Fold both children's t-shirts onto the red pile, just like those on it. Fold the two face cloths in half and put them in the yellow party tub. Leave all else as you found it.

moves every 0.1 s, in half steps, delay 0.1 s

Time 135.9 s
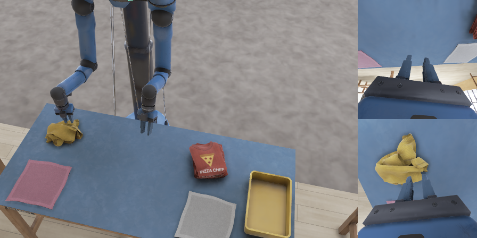C550 R348889570503600501600497502025e372844644 L462866532491588453590488458031e482846632

R505514504502468495500
R505516504503468496500
R503516505500468496500
R506516506501468493500
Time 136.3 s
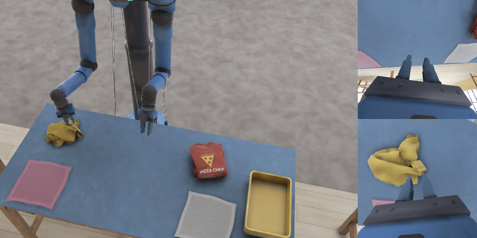C550 R349892571507600504596493527025e372844643 L462866532491588453590488458031e482846632

R506518506504470491500
R505520504506470490500
R503522505508470489500
R502522504508472489500
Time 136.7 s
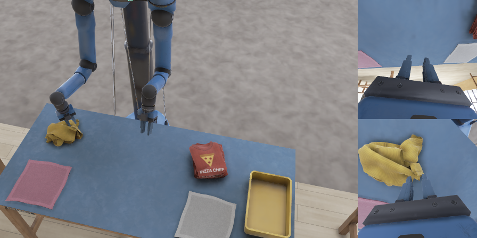C550 R350896573512599509586485549025e371844642 L462866532490588453590488458031e482846632

R504520503506476490500
R504514503502482492500
R501510502502486495500
R501506502
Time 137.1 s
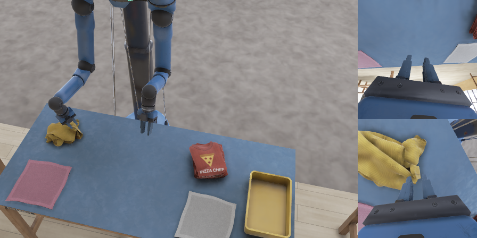C550 R351901573517597516574477563025e369843639 L462866532491588453590488458031e482846632

hold
hold
hold
R500508500
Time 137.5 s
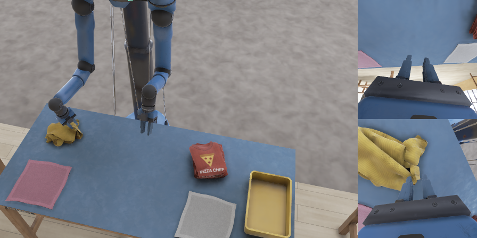C550 R351902573517597517572476565025e369843638 L462866532491588453590488458031e482846632

R497516499502500499500
R498522501
R500526500
R504526503
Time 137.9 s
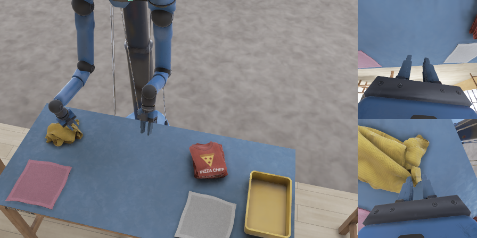C550 R351906573518597518572475565025e369842637 L462866532491588453590488458031e482846632

R505524504
R506518506
R505512504
R504506503
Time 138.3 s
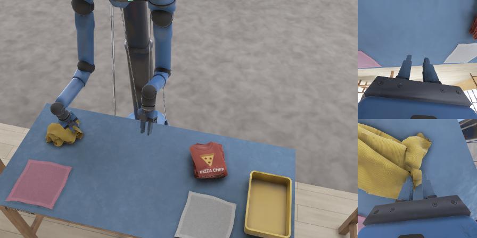C550 R352911574518597518572475565025e369843638 L462866532491588453590488458031e482846632

R501502502
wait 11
R500500500500500500474
hold
hold
hold
hold
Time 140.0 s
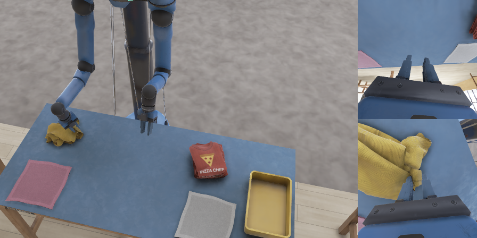C550 R352911574518597518572475565025e369843638 L462866532491588453590488458031e482846632

hold
hold
hold
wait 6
R507486505495502503500
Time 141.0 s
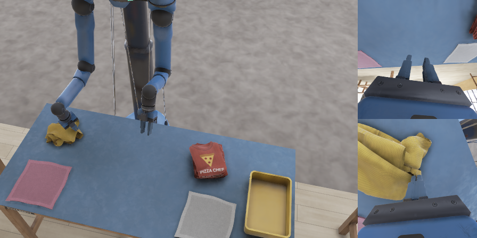C550 R352911574518597518572475565002e369843638 L462866532491588453590488458031e482846632

R516472512490506508500
R519462519486510512500
R521454522484512513500
R521450525482514512500
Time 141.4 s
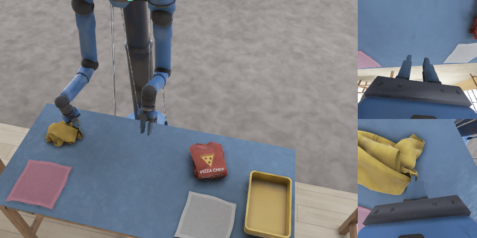C550 R355905577512599509577486563002e373845646 L462866532491588453590488458031e482846632

R518450524479516512500
R516450525476516511500
R514452526476514511500
R513454525478514510500
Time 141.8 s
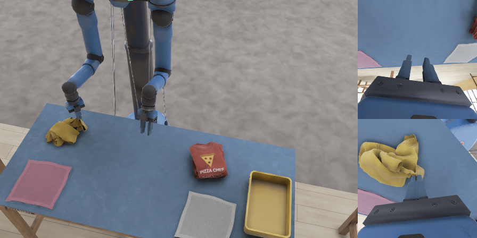C550 R359893583503600491584503554002e378846662 L462866532491588453590488458031e482846632

R511458524481514508500
R508466519485510506500
R502476512489506504500
R501488506494504501500
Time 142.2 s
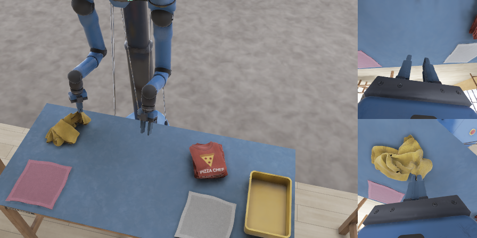C550 R361885588496597478588514546002e381844676 L462866532490588453590488458031e482846632

hold
R499500498
hold
hold
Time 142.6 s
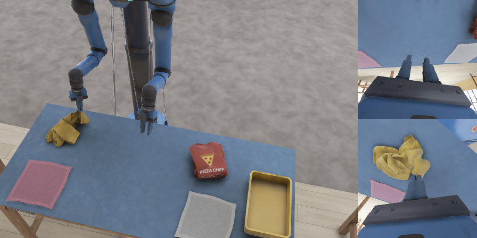C550 R361884588496597476588515544002e382844678 L462866532491588453590488458031e482846632

hold
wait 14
L500498500
R500490500e501490502 L500490500e500490500
R500472500e501472502 L500474500e500474500
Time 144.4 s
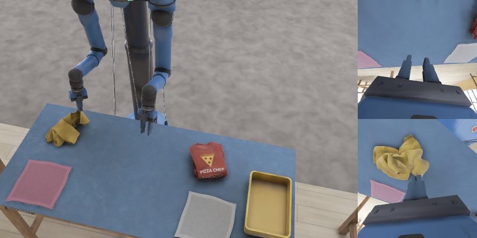C550 R361884588496597476588515544002e382844678 L462866532491588454590488458031e482846632

R500458500e500460500 L500458500e500460500
R501452502e500458500 L501450502e499458498
R501452502e500460500 L501452502e499460498
R500460500e500460500 L500460500e500460500
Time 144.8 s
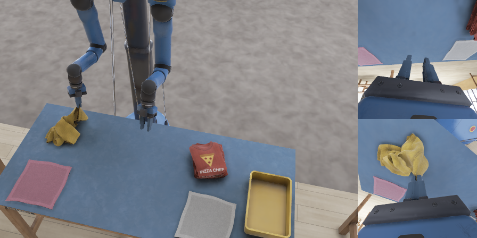C550 R361874588496597476588515544002e382837678 L462857532491588453590488458031e482838632

R499472498e501462502 L499472498e500462504
hold
hold
hold
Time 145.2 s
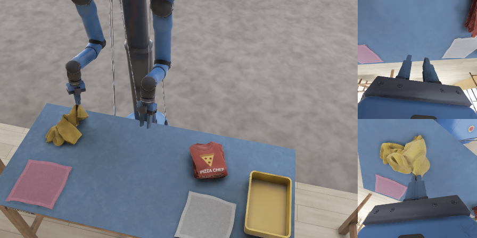C550 R361869588496597476588515544002e382829678 L462852532491588453590488458031e482831632

hold
hold
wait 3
R509478491493498504500 L509500500500508500500
R518456479485496506500 L519502497501518497500
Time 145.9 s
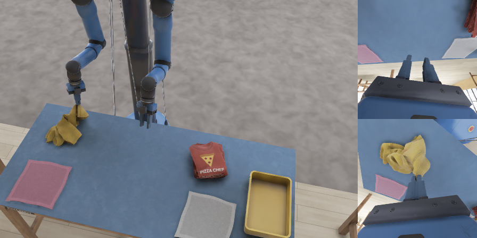C550 R361869588495597475588516544002e382830678 L462852532490588453590488457031e482831632

R527438469479496507500 L525504495500526496500
R532426462474494510500 L528504494500530496500
R535422456472494511500 L528504494500532496500
R535424456472494511500 L526504493501532497500
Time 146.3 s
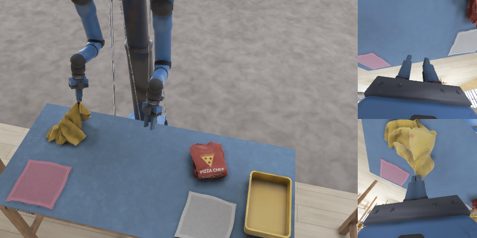C550 R367854580490591459585529544002e380829679 L467853531483588456578485440031e482831631

R534424454474494510500 L520506496501530497500
R533424452475494509500 L516506496499528498500
R534426454477496508500 L515504494497526499500
R536428453479496507500 L515504494496526500500
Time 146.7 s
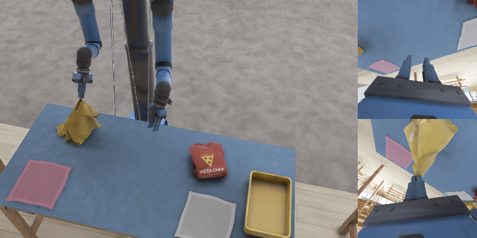C550 R375837570486580441580544540002e376830674 L472854530475589461562484424031e483831628

R538428449480496509500 L513504495496526502500
R537428448480496509500 L512504493497524504500
R537428448481496508500 L510504490496524502500
R536430449481496508500 L507506492496524502500
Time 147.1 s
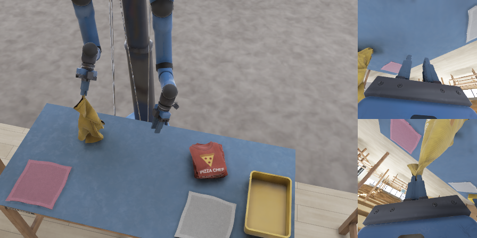C550 R383821559483569429576554535002e377831662 L475855528466587464547482413031e484831625

R536430449480496509500 L503506494496524502500
R534426450480496509500 L503504494495524503500
R533424452481498506500 L501504493493526504500
R533426452482498505500 L499504494491528505500
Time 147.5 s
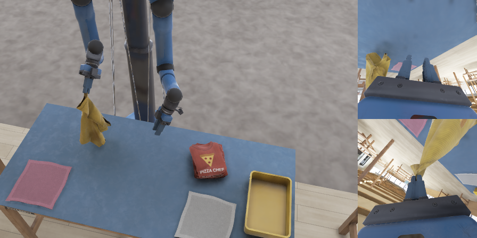C550 R391805547482557420572563528002e382830648 L475856527458585468529480407031e486830621

R532426450482500505500 L499506494489530506500
R530426451481500503500 L499506494490530508500
R530428454483500502500 L499506494490528508500
R526436461484500504500 L497506495491524505500
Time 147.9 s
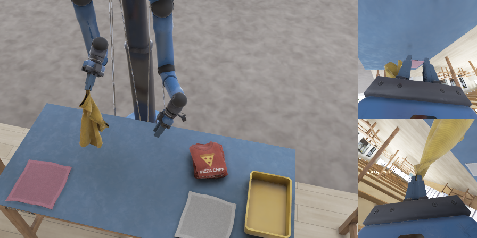C550 R398789537480545413570569520002e389827634 L475858525447580473509473404031e487829617

R519450472489500504500 L498504496493518504500
R512464480492498502500 L499500498495512503500
R506480490494500501500 L500500500498506501500
L500500500500502500500
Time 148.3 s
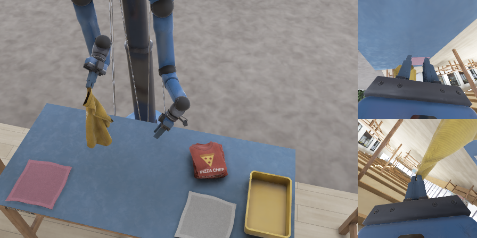C550 R402779530480538410569571515002e394823625 L475859524442578476497469405031e489828614

hold
hold
hold
hold
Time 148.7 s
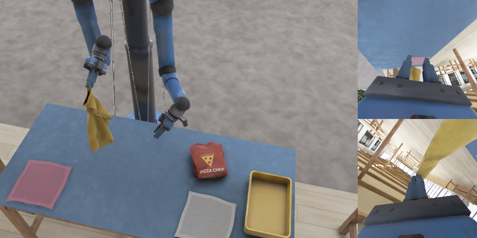C550 R402779530479537409569572514002e395822625 L475859524442578476497469405031e489828614

L498500501
hold
hold
hold
